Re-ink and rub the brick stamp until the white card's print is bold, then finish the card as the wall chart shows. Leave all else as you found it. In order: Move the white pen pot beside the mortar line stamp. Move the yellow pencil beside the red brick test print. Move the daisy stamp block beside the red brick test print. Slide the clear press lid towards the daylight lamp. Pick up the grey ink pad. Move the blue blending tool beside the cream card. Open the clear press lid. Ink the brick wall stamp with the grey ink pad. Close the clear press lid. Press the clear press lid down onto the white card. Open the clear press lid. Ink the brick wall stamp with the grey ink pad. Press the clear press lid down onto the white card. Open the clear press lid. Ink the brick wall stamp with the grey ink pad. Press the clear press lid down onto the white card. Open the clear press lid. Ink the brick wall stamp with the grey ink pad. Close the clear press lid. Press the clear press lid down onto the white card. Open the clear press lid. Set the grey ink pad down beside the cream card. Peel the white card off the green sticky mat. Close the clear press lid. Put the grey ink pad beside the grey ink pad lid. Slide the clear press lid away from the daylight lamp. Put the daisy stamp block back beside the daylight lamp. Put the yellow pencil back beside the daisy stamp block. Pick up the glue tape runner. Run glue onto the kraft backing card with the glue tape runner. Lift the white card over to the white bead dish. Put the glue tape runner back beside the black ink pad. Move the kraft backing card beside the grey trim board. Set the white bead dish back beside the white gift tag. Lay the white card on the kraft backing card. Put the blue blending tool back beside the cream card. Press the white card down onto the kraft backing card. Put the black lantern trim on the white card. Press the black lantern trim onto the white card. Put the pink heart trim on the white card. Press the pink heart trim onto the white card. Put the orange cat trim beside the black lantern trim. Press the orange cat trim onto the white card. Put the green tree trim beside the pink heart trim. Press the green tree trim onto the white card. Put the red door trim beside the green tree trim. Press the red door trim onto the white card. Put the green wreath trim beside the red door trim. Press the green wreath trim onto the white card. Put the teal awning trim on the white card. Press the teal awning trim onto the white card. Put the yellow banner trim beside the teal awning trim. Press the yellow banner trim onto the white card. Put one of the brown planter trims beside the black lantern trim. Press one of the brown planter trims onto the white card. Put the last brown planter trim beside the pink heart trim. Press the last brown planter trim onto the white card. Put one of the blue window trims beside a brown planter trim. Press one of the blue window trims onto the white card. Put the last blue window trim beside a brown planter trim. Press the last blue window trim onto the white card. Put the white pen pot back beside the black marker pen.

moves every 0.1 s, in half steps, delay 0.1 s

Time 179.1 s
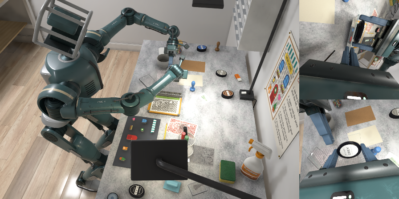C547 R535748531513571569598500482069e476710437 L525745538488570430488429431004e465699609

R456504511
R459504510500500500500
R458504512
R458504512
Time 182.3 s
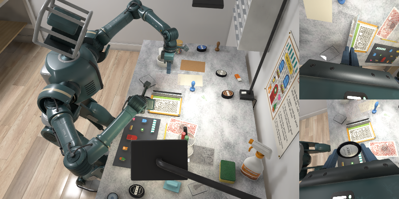C547 R491725452513571570598500482069e431702362 L522734516498599489483489402004e480674584

R478482405 L491500452537500495508
R480484415 L491502452535500494500
R485488435 L491506452535502494500
R489492456 L490508454537502495508
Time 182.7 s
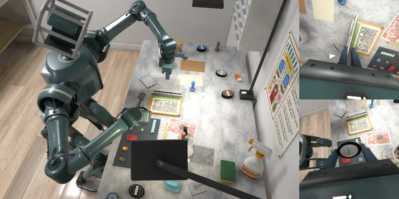C547 R487721434513571570598500482069e418703358 L520734507503599516483516403012e485667564

R496496478 L493510462538500493500
R499498493502500501500 L495508468538500493515
R500500500 L495510470538500493500
L495512468538500493512
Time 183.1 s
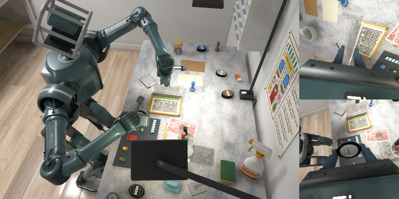C547 R487721431512570570598500483069e417703357 L519736499507590543485543411030e487666542

L493514467535500494500
L493516467533500493500
L494524465523500494500
L493532462
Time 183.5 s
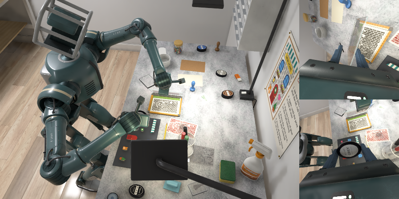C547 R487721431512570570598500482069e417703357 L518740492510578562487563423040e486671523

L494540465500500500500
L494544469495500502500
L494548472489500503500
L494550477486500501500
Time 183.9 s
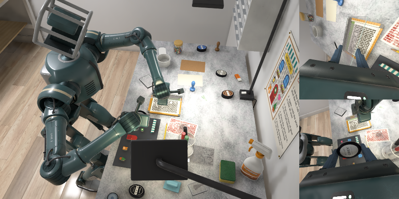C547 R487721431512570570598500482069e416703357 L517749485510579560487561422040e487678517

L497550480486500501500
L499550486485500503500
L499550488485500503500
L499548493487500502500e507514508
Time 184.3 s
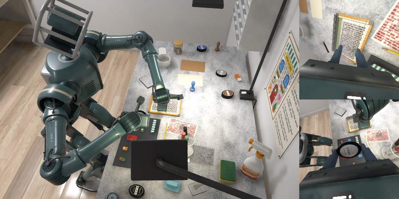C547 R487721431512570570598500482069e416703357 L516760481508586551486552416041e489683519

L498538495490502502500
L497528496493500501500
L499516497
L500510496
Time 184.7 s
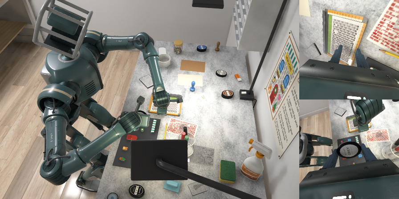C547 R487721431512570570598500482069e416703357 L516766480508588546486547413041e490685519

L500504496
L499504497
L499502497
L498502495
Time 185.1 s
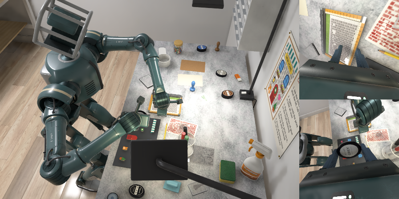C547 R487721431512570570598500482069e416703357 L516767480508588546486547413040e490686518

L499502493
L498502492
L498500492
L498494492500500500540
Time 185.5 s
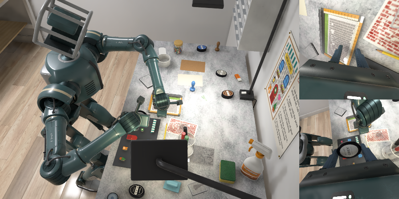C547 R487721431512570570598500482069e416703357 L515768478508588547485547413040e490687517

L497474496500500500540
L495458504497502501540
L491468518485500503535
L484490530475500505500
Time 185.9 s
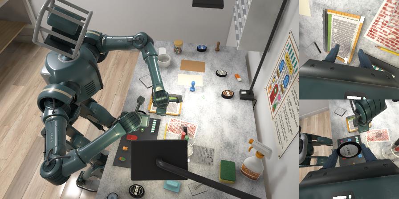C547 R486721431512570570598500482069e416703357 L514762479507590543485543411068e490682521

L479504536468500505500
L475508539467500507500
L474508541467500507500
L472510540467500507500
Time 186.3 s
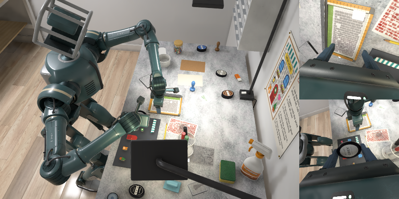C547 R487721431512570570598500482069e416703357 L509763487503598520483520404085e493678543

L476510537468500505500
L479512532472500506500
L487520520484500505500
L494526508495500502500
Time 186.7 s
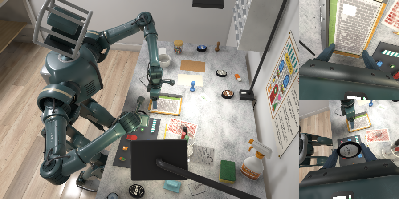C547 R487721431512570570598500482069e416703357 L504766493500600501483501401085e492680560

L499518502
hold
hold
L500514500
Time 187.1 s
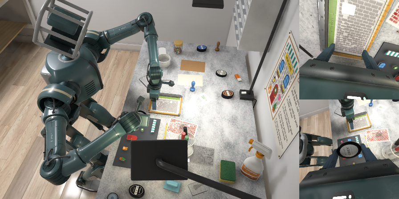C547 R487721431512570570598500482069e416703357 L504768494500600501483501401085e492681560

L500526500
L500524500
L500526500502500501460
L499526502502500501460
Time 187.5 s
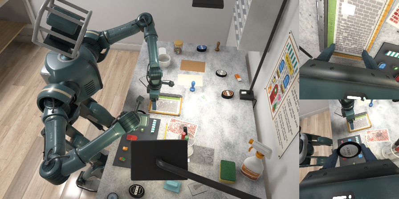C547 R486721431512570570598500483069e416703357 L504769493500600500483500401083e493682560

L499526502502500501460
L500526504502500501460
L502526505500500500466
hold
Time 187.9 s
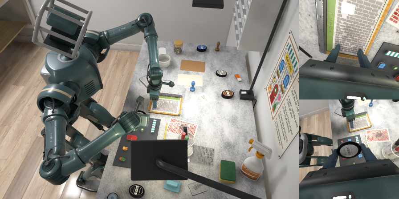C547 R486721431512570570598500482069e416703357 L504769493500600500483500402046e493682560

hold
hold
L499524502
L499510502
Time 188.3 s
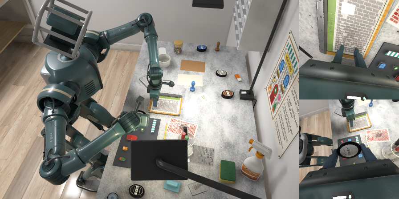C547 R486721431512570570598500482069e416703357 L504769493500600500483500402032e493682560

L499496502500498500540e496490498
L504488502500498500540
L510484498500500500540
L528488494500500500540
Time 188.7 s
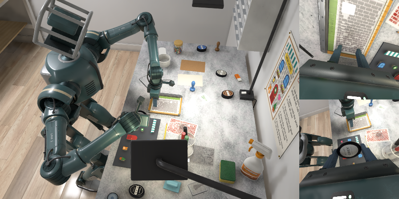C547 R486721431512570570598500482069e417703357 L505767493499600500483500401053e492680560

L541494490501500498532
L540502492
L531506494
L517512498
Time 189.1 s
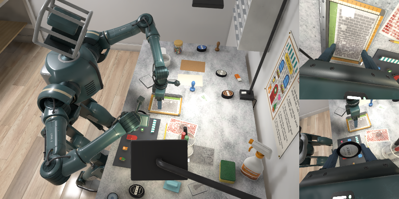C547 R487721431512570570598500482069e417703357 L513767492500600501483501401085e493682558

L507516499
L500522500
L500524500
L500524500
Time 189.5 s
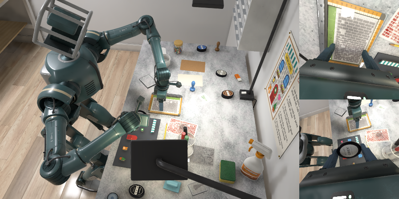C547 R486721431512570570598500482069e417703357 L514769492500600500483500401084e494683557

L499526502502500501460
L499526502502500501460
L499526502502500501460
L500526504502500501460
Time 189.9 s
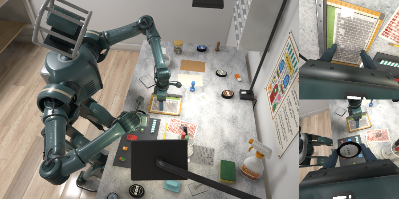C547 R486721431512570570598500482069e416703357 L514769491500600500483500401065e494684557

L501526507502500501465
hold
hold
hold
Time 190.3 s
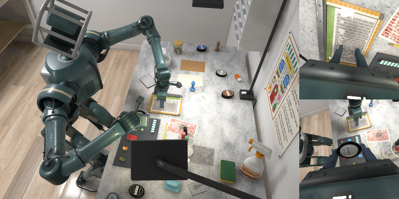C547 R486721431512570570598500482069e416703357 L514769491500600500483500401032e494684557

L497524505
L497510505
L498496504500500500540
L503488504500500500540
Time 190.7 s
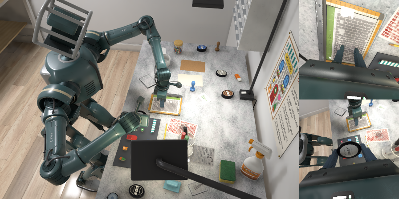C547 R487721431512570570598500482069e416703357 L514769492499600500483500401034e494684557

L509484500501500498540
L527488496501500498540
L540496492500500500533
L540502492
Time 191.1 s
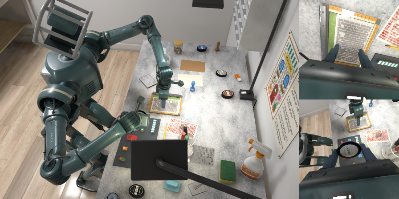C547 R487721431512570570598500482069e417703357 L519766491500600500483500401070e494684556

L531506494
L517510498
L507516499
L503522499
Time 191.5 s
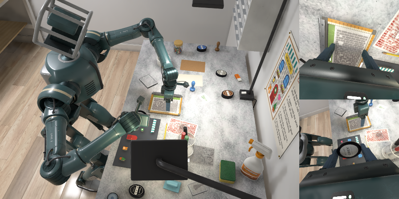C547 R487721431512570570598500482069e417703357 L523768490500600500483500401085e495686554

L498524499
L500524500
L500526500502500501460
L499526502502500501460
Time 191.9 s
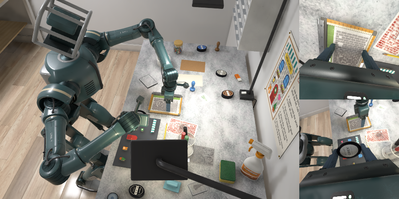C547 R486721431512570570598500482069e416703357 L523769490500600500483500401082e495687554

L499526502502500501460
L498526504500500500460
L498526504500500500466
hold
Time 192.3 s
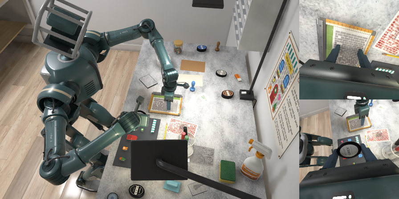C547 R486721431512570570598500482069e416703357 L523769490500600500483500401046e495687554

hold
hold
L498524504
L496510503
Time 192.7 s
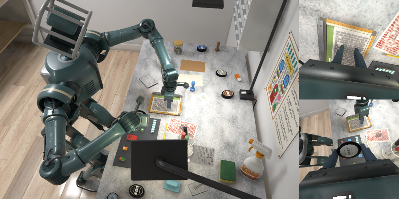C547 R486721431512570570598500482069e416703357 L523769490500600500483500401032e495687554

L498496504502500501540
L502488501500500500540
L508484498500500500540
L525488495500500500540e500494487
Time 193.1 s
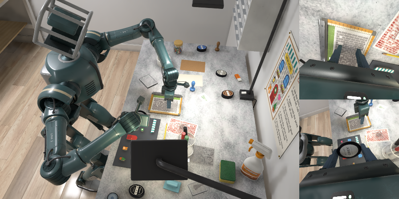C547 R486721431512570570598500482069e417703357 L524767490500600501483500401053e495686554

L540496492500500500532
L542502493
L531506494
L518510496
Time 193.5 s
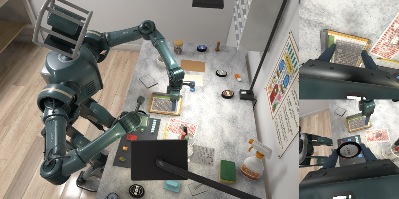C547 R487721431512570570598500482069e416703357 L532767489499600501483500401085e496688550

L507516499
L500522500
L500524500
L500524500
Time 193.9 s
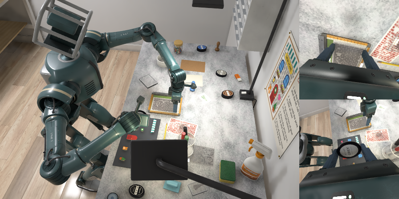C547 R486721431512570570598500482069e416703357 L532769489500600500483500401084e496689549

L500526500500500500460
L500526500500500500460
L499526502502500501460
L499526502502500501460
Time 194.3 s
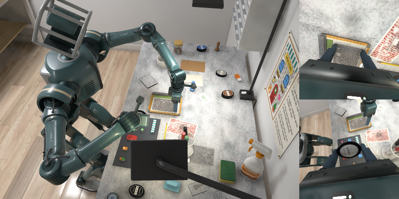C547 R486721431512570570598500482069e416703357 L533769488500600500483500401064e496689549

L498526504500500500466
L499526506
hold
hold
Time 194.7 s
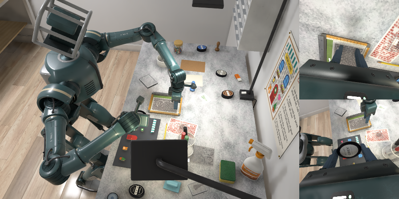C547 R486721431512570570598500482069e416703357 L533769489500600500483500401032e496689549

L497524501
L497510501
L497492501502500501508
L494472499
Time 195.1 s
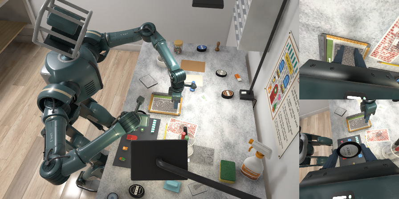C547 R487721431512570570598500482069e416703357 L532768489499600501483501401032e496689549

L490452493504500497500
L480460487515500497500
L468478479528500494500
L459490474535500494500
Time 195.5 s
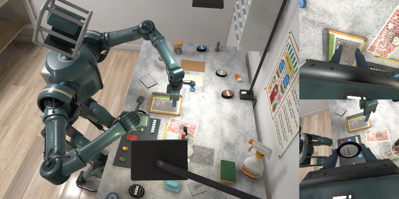C547 R487721431512570570598500482069e416703357 L528761486502599511483511402040e495684543

L458492473535500494500
L457492470533500493500
L457490470533500493500
L461492475530500495500
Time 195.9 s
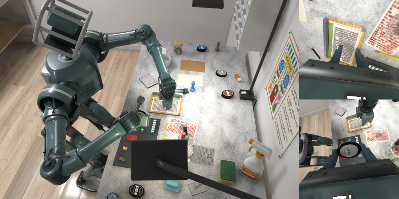C547 R487721431512570570598500482069e417703357 L519759480507593535484536408040e491681526

L467494480524498497500
L482498488514498499500
hold
hold
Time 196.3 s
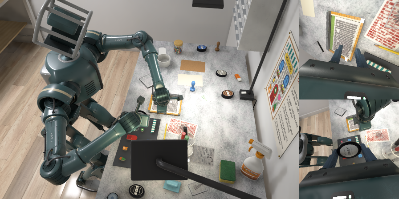C547 R487721431512570570598500482069e416703357 L515758477507588546485547413040e489682518

hold
hold
L500520500
L501540498501502498500
L502548501
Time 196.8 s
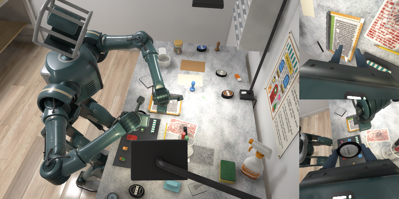C547 R487721431512570570598500482069e416703357 L515761477507588546485547413040e489684517

L502540505
L502526508
L501512507
L501504507
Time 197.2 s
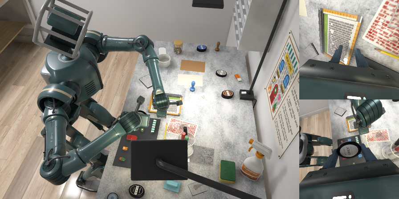C547 R487721431512570570598500482069e416703357 L516768478508588547485547413040e490687517

L502502510
L502500510
L502498508
L502498505
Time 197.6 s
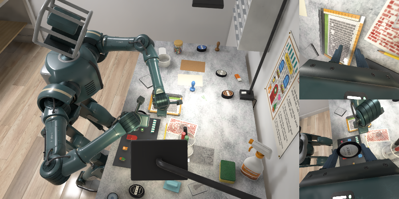C547 R487721431512570570598500482069e416703357 L516768480508588546485547413040e491687519

L501498503
L501492503503500499500
L501484503507500499500
L501478503510500498500
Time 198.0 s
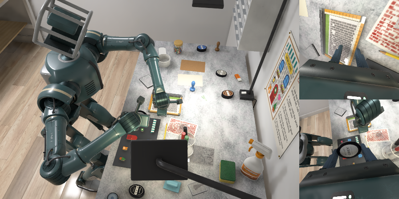C547 R487721431512570570598500482069e416703357 L516767481509588548485548414040e490686518

L501474503514500499500
L500468504518500496500
L499464506521500495500
L500460509525500495500
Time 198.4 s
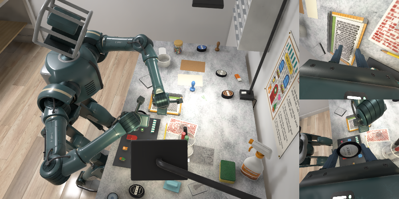C547 R487721431512570570598500482069e416703357 L516761481510582557486558420040e488684514

L502458513525498495500
L503458515520498497500
L504460518513500498500e488476496
L505464521
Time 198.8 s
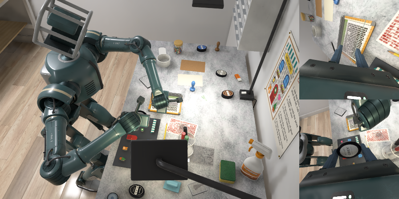C547 R487721431512570570598500482069e416703357 L517752484512572569488570429040e485682510

L504466522
L503466524
L505466525
L504468527
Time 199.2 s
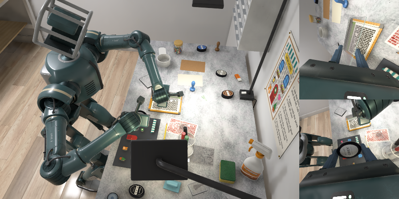C547 R487721431512570570598500482069e416703357 L517745489512571570488571430040e485675515

L506470528
L506472531495500502500
L506476531490500502500
L503486520493500501500
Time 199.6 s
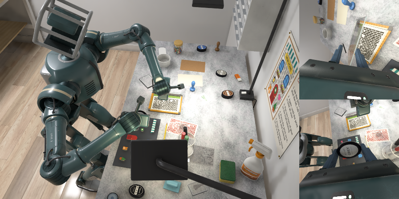C547 R487721431512570570598500482069e416703357 L518739495512573568488569428040e485670523

L501496507497500501500
hold
hold
hold
